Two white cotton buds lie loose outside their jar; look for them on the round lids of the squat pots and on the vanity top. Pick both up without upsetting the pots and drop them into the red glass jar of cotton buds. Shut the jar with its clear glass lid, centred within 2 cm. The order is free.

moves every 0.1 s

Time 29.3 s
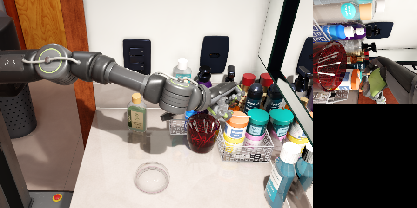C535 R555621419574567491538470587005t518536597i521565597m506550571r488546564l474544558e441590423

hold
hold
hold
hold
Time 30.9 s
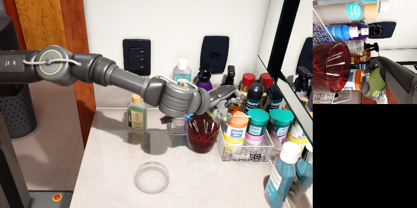C535 R555624419573567490538471587005t518536597i521565597m506550571r488546564l474544558e441591423

hold
R499500501
R498501501
hold
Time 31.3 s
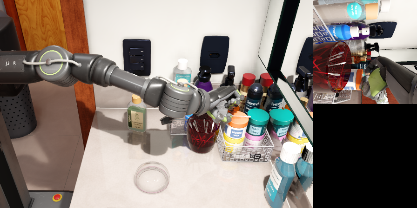C535 R555624419573567490538471587005t518537597i521565597m506550571r488546564l474544558e441591423

R499499501
hold
Rt501499501
hold
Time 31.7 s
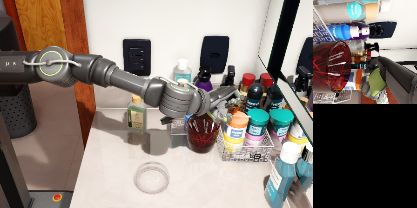C535 R555624419573567490538471587005t518537597i521565597m506550571r488546564l474544558e441591423

hold
hold
hold
R498499502
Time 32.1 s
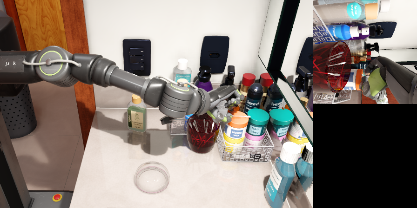C535 R555624419573567490538471587005t518536597i521565597m506550571r488546564l474544558e441591423

R499499504
R499499505
R499499505
hold
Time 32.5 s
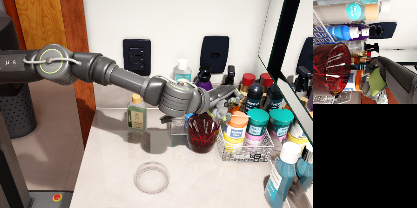C535 R554624420573567490539471587005t518536598i521565597m506550571r488546564l474544558e441591424

hold
hold
hold
Ri501497501
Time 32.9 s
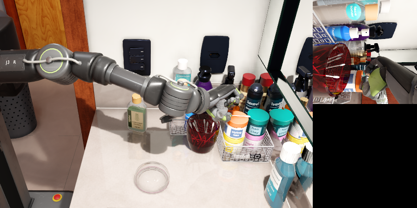C535 R554624420573567490538471587005t518536598i521565597m506550571r488546564l474544558e441590424

hold
Ri501497501
Ri501497501
Ri501497500
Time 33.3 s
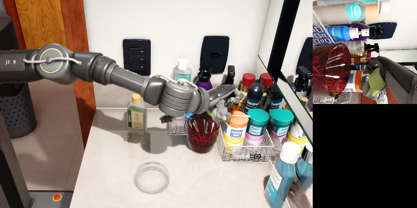C535 R554624420573567490538471587004t518536598i523561598m506550571r488546564l474544558e441590424

Ri501497500
Ri501496500
hold
Ri501496500
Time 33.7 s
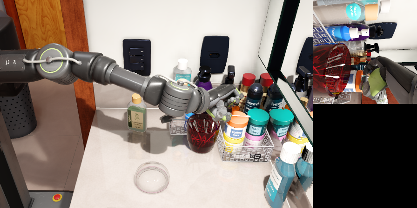C535 R554624420573567490538471587002t518536598i524557599m506550571r488546564l474544558e441590424

Ri500496500
hold
Ri500496500
Ri500496500
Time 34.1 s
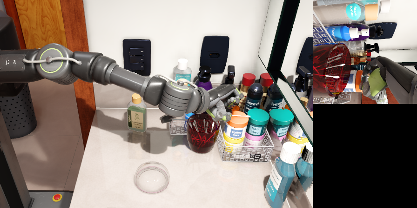C535 R555624420573567490538471587000t518536598i524553599m506550571r488546564l474544558e441590424

Ri500499500
Ri500499500
Ri500499500
hold
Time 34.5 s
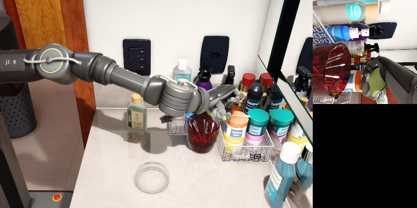C535 R555624420573567490538471587000t518536598i524551599m506550571r488546564l474544558e441590424

hold
hold
hold
hold
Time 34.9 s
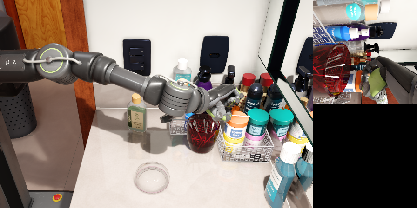C535 R555624420573567490538471587000t518536598i524551599m506550571r488546564l474544558e441590424

hold
hold
hold
hold
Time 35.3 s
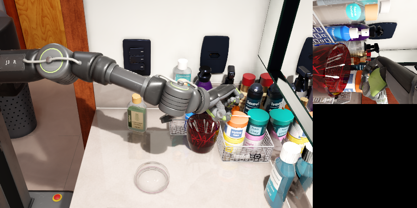C535 R554624420573567490538471587000t518536598i524551599m506550571r488546564l474544558e441590424

hold
hold
hold
hold
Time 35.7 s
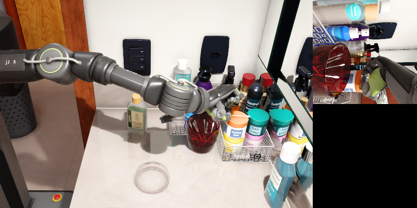C535 R554624420573567490538471587000t518536598i524551599m506550571r488546564l474544558e441590424

hold
R499499501
hold
hold
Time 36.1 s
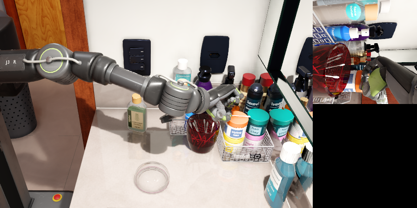C535 R554624420573567490539471587000t518536598i524551599m506550571r488546564l474544558e441590424

Ri500499500
hold
hold
hold
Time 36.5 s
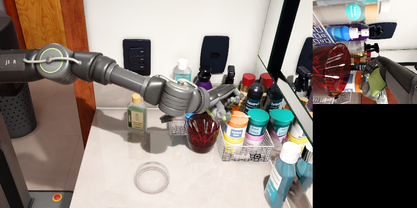C535 R555624420573567490538471587000t519536598i524550599m506550571r488546564l474544558e441590424

hold
hold
hold
hold
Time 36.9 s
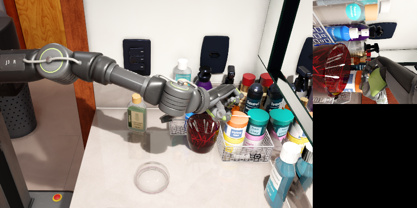C535 R555624420573567490538471587000t519536598i524550599m506550571r488546564l474544558e441590424

hold
R499499501
R499498501
R499497501
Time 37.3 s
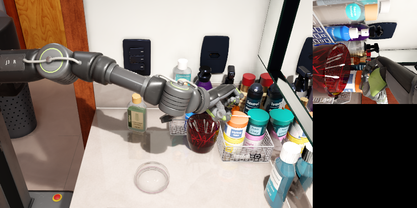C535 R555624420573567490539471587000t519536598i524550599m506550571r488546564l474544558e441590424

R499496501
R499495501
R499494501
R499493501
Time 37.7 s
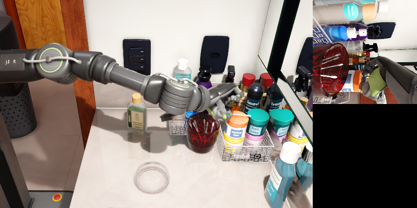C535 R555622420573567490538470587000t519536598i524550599m506550571r488546564l474544558e441590424

R499492501
R499491501
R498489501
R498488502
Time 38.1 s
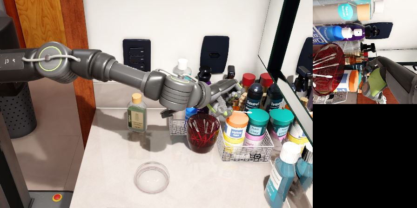C535 R555619420573567490539471587000t519536598i524550599m506550571r488546564l474544558e441589424

R499488502
R499492502
Ri500499500
hold
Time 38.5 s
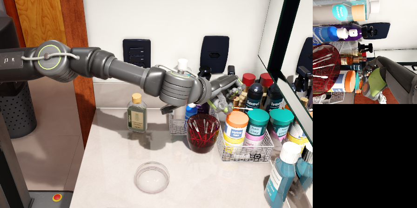C535 R555617420573567490539471587000t519535598i524550599m506550571r488546564l474544558e441588424

hold
hold
hold
hold
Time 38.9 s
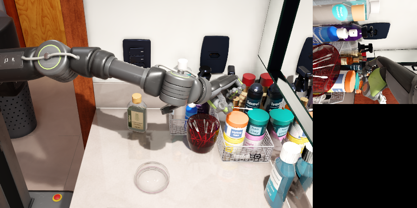C535 R555617420573567490539471587000t519535598i524550599m506550571r488546564l474544558e441588424

hold
hold
R491498502501501505500
R484497503501502510500
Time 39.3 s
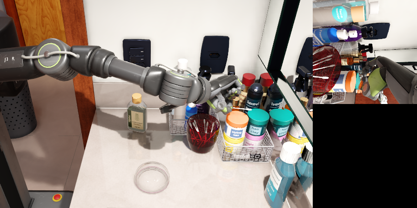C535 R553617420571570490540471587000t519535598i524550599m506550571r488546564l474544558e441587425

R476496503501504515500
R472496503501505517500
R470497502502506519500
R471498502503505519500
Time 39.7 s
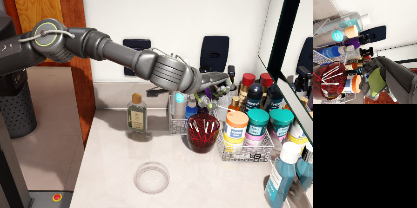C535 R543616421553584488551479584000t519535598i524550599m506550571r488546564l474544558e438578433

R475501502503505520500
R480504502504505519500
R486506502505505518500
R489508502505504516500
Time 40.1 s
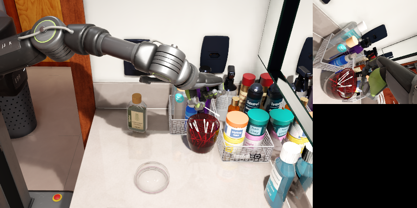C535 R536618421531595491560488579000t519535598i524550599m506550571r488546564l474544558e438577433

R492510502505503514500
R493513502504503511500
R495516501503502507500
R496517501501501504500
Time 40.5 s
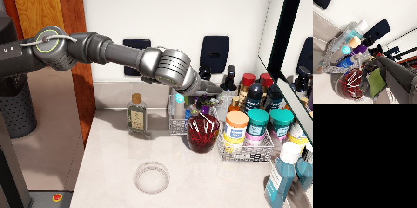C535 R533624422518598494564493576000t519535598i524550599m506550571r488546564l474544558e440582429

R498512502
hold
hold
hold
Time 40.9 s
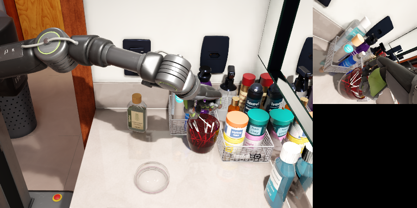C535 R533627422517598494564493576000t519535598i524550599m506550571r488546564l474544558e440583429

hold
Rt500496504i503508505m500500504r500500501
Rt498482511i506525509m499506518r500500513l500499505
Rt497462513i505549507m499528535r499517535l499506522
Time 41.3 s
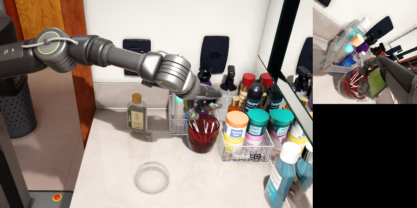C535 R533626422517598494564493576015t518526605i529564606m506551582r488545571l474543561e440583429

Rt498454506i501551500m500554532r499549541l495532535
Ri495542492m501560517r498564526l493561521
Ri495523491m502543500r502553505l493559503
Rt500491496m501521495l496539488
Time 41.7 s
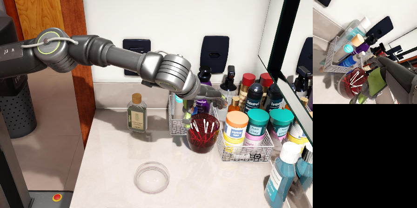C535 R533626422517598494564493577084t516486609i526613601m506612607r487607605l467600588e440583429

Rm500508497r502513494l501513492
R497498499t500500499i499498501m500501501r501504499l502504497
R488494491t500504501i499498501m500500501r500502500
R478489481t500502500m500498501
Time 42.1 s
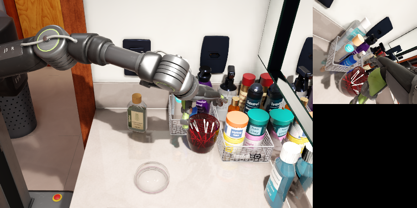C535 R531626420517598494564493576084t516486608i525613601m506616606r488614602l468608583e439582430

R465490470499501501500t500505502
R458494463498501502500t500511503i500497502m500497501
R454500459497502502500t500501500i500501499m501500500
R454503458497502502500t500503500i501500500m500499500
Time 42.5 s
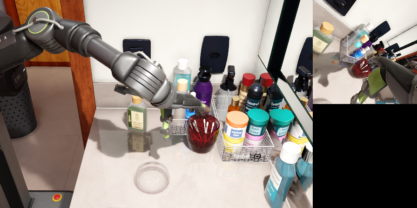C535 R516624406516598492566496575084t516492609i525612602m507614607r488614603l468608583e436572434

R456509461497502502500t500493498i500501500m500501500
R460515464498501503500
R468522472498501502500
R477526479t500498499
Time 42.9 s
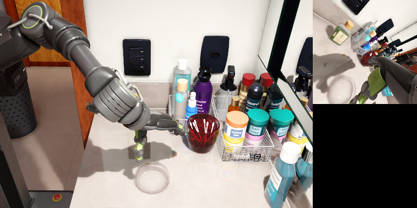C535 R502630392514598489567499574084t516486608i525613602m507615607r488614603l468608583e434569433

R484526487
R490522492
R494514497
hold
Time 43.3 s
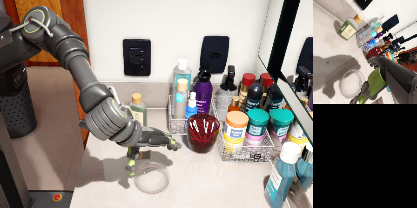C535 R499638389514598489567499574084t516486607i525613602m507615607r488614603l468608583e435570431

hold
hold
hold
hold
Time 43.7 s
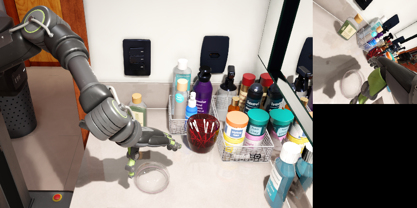C535 R499638389513598489567499574084t516486607i525613602m507615607r488614603l468608583e435571432

hold
R499509500500500501500t500503501i500497502m500497502r500496503l501497503
R499519500499500501500t500508503i500496502m500497501
R499525500t500502501i500498502m500498502l500498501
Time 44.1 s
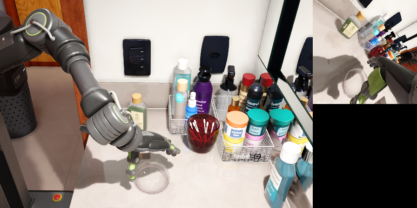C535 R499643389512599488567500574084t516490609i525610604m507612608r488611605l469606585e436572431

R500523500t500505501i500498501m500499500l500499501
R499518501t500514503i500493503m500496502r500499500
R499514501t500501500i500497501m500499500
R499507501t500507501i500495502m500497501
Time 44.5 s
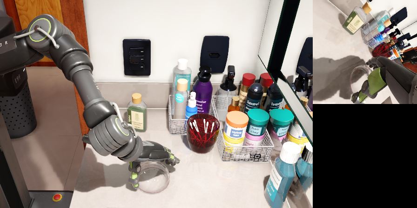C535 R499649389512598488567501574084t516496610i525606606m507610609r488610605l469605586e437575430

Rt500512501i500494502m500496501r500495503l501495503
Rt500511501i500495502r500501500l501500500
Rt500489498i500505498m500501500r500501499l500501499
Rt500483497i500507498m500503500
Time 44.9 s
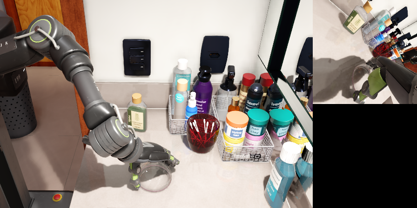C535 R499650389512598488567501574084t516498611i525605606m507608610r488609606l469604586e437575430

Rt500487498i500506498m500500502r500493504l501496503
R499499502t500496499m500497502r500496503l502492505
Rm500495503r500495503l502492505
Rm500495503r500492503l501495503
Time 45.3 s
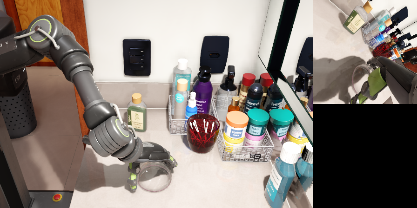C535 R499650389512598488567501574084t516490609i525609605m506606612r489604609l471596592e437575430

Rm500496502r500492503
Rm500495501
Rm500494501r500502499l500498501
Rm500496500l500497501
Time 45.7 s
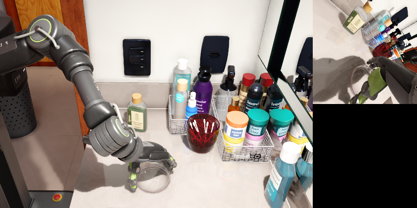C535 R499650389513598488567501574084t516490609i525609605m506600614r489597612l471594593e437575430

R499500501m500494500
Rm500495500l500502499
Rm500494500l500504498
Rm500494500
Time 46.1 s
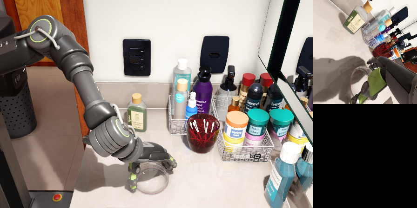C535 R499650389512598488567501574084t516490609i525609605m506594614r489597612l471595592e437575430

Rm500494500l500501500
Rm500494500
Rt500506502i500496502m500499501r500502499l500497502
Rt500513503i500493503m500498501r500501500
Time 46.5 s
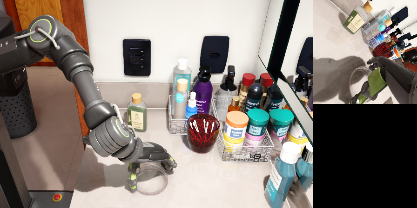C535 R499650389512598488567501574084t516491610i525608606m506592614r489596612l471595592e437576430

Rt500519503i500491503m500497500
Rt500515502i500493502m500493500r500501500
R499500501501500499500t500510501i500495502m500488500l501499501
Rm500485500r500499500
